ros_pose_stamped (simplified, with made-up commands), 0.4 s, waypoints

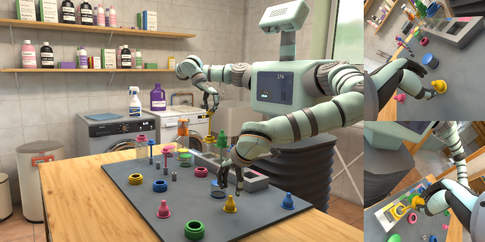R 323 -117 1119, 0 0 -100, -26 97 -1, 15, tips 13 26 104, 18 54 105, 3 53 104. L 489 216 941, 0 0 -100, 0 100 0, 44, tips 13 -11 104, 17 -68 105, 3 -68 106. Base. Camera 979 761 1284, -50 -84 -19, -86 51 0
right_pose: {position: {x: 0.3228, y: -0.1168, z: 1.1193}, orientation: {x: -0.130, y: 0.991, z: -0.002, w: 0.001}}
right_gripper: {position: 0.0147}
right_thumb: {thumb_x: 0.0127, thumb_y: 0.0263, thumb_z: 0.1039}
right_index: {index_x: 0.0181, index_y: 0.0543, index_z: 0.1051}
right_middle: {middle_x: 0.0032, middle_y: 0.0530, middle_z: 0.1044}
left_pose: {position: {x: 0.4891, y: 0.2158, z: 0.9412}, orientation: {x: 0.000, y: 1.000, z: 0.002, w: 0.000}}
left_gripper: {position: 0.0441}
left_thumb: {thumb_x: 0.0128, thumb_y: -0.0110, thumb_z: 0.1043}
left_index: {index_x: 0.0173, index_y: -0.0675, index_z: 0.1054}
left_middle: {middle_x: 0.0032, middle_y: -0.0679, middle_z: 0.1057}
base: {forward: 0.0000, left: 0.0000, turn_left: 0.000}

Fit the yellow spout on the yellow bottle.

right_pose: {position: {x: 0.3219, y: -0.1184, z: 1.0651}, orientation: {x: -0.130, y: 0.991, z: -0.002, w: 0.001}}
right_gripper: {position: 0.0002}
right_thumb: {thumb_x: 0.0146, thumb_y: 0.0398, thumb_z: 0.0988}
right_index: {index_x: 0.0170, index_y: 0.0423, index_z: 0.1014}
right_middle: {middle_x: 0.0034, middle_y: 0.0499, middle_z: 0.1034}
left_pose: {position: {x: 0.4891, y: 0.2135, z: 0.8984}, orientation: {x: 0.000, y: 1.000, z: 0.002, w: 0.000}}
left_gripper: {position: 0.0366}
left_thumb: {thumb_x: 0.0128, thumb_y: -0.0170, thumb_z: 0.1043}
left_index: {index_x: 0.0173, index_y: -0.0620, index_z: 0.1054}
left_middle: {middle_x: 0.0032, middle_y: -0.0619, middle_z: 0.1057}
base: {forward: -0.0001, left: -0.0001, turn_left: 0.000}
